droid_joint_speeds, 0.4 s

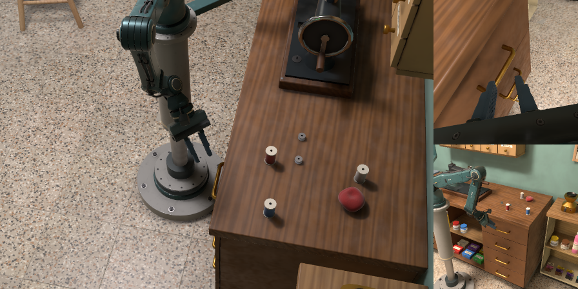R joints 39 66 138 -46 -51 -62, 374 -120 742, 69 2 -72, -8 -99 -10, 30. Camera 1182 -608 2087, -49 33 -81, 55 83 0

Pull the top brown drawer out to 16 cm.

[0.03, 0.09, -0.10, -0.05, 0.11, 0.66, 0.73]
